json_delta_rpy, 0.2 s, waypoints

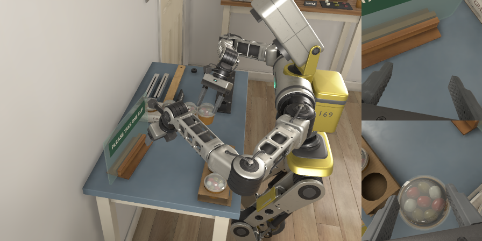R 350 11 153, 29 50 -81, 87 -50 1, 65. L 497 213 135, 37 -38 -85, -71 -70 0, 78. Base. Camera 268 1106 909, 13 -79 -60, -98 -18 2

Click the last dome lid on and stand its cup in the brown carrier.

{"right": {"position": {"x": -48.9, "y": 87.2, "z": -25.6}, "rotation": {"roll": 0.1, "pitch": 0.0, "yaw": 12.6}, "grip": 0.57}, "left": {"position": {"x": -0.3, "y": 0.2, "z": 0.6}, "grip": 0.72}, "base": {"forward": 0.1, "left": -0.5, "turn_left": 0.0}}
